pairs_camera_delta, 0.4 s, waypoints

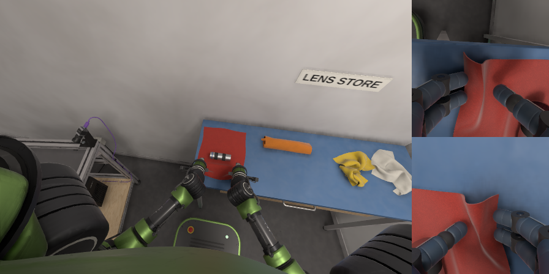R 149 194 872, 5 24 97, -16 96 -23, 28, tips 0 -23 145, 12 22 146, -12 22 147. L -25 170 887, 5 24 97, 16 -96 23, 27, tips 0 23 145, 12 -22 146, -12 -21 146. Base. Camera 1710, 0 -52 -86

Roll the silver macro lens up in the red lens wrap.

R: position x=+0 y=-2 z=+7 rotation rx=-15.4 ry=-2.4 rz=+1.0 grip=+1 thumb thumb_x=+0 thumb_y=-1 thumb_z=+0 index index_x=+0 index_y=-1 index_z=+0 middle middle_x=+0 middle_y=+0 middle_z=+0 | L: position x=+1 y=-2 z=+7 rotation rx=-15.4 ry=-2.1 rz=+1.2 grip=+2 thumb thumb_x=+0 thumb_y=+1 thumb_z=+0 index index_x=+0 index_y=-1 index_z=+0 middle middle_x=+0 middle_y=-2 middle_z=+0
